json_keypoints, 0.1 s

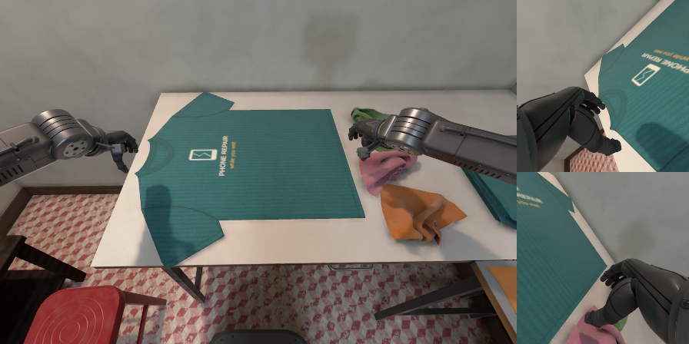R 573 -266 955, 16 -11 -98, 97 21 13, 57, tips 13 5 105, 18 74 106, 3 74 105, -10 75 102, -23 76 91. L 540 340 942, 0 -1 -100, -100 -2 0, 57, tips 13 -5 105, 18 -74 105, 3 -74 105, -10 -75 102, -23 -76 91. Base. Head 0 52. Camera 129 0 1411, 62 0 -79, 0 -100 0
{"right": {"points": [553.8, -252.8, 1073.1, 535.9, -274.5, 950.3, 610.1, -258.3, 960.6], "thumb": [12.7, 4.9, 104.6], "index": [17.6, 74.3, 105.6], "middle": [3.4, 74.1, 105.3], "ring": [-10.4, 74.7, 102.3], "little": [-22.7, 75.7, 91.4]}, "left": {"points": [540.8, 340.3, 1062.3, 502.0, 338.9, 942.4, 578.7, 340.3, 942.1], "thumb": [12.7, -5.0, 104.6], "index": [17.7, -74.3, 105.3], "middle": [3.5, -74.3, 105.3], "ring": [-10.5, -74.6, 102.2], "little": [-22.7, -75.8, 91.4]}, "base": [0.0, 0.0, 0.000], "head": [0.001, 0.902]}

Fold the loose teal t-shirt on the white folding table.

{"right": {"points": [550.8, -268.9, 1063.5, 513.4, -271.0, 943.2, 590.5, -268.7, 943.9], "thumb": [12.7, 4.7, 104.6], "index": [17.6, 73.6, 105.6], "middle": [3.4, 74.7, 105.3], "ring": [-10.5, 74.2, 102.2], "little": [-22.7, 75.8, 91.5]}, "left": {"points": [540.9, 340.3, 1062.2, 502.0, 339.0, 942.4, 578.9, 340.4, 942.1], "thumb": [12.8, -4.7, 104.6], "index": [17.6, -75.2, 105.3], "middle": [3.4, -74.0, 105.3], "ring": [-10.5, -74.5, 102.2], "little": [-22.7, -75.8, 91.5]}, "base": [0.1, 0.1, 0.000], "head": [-0.001, 0.902]}
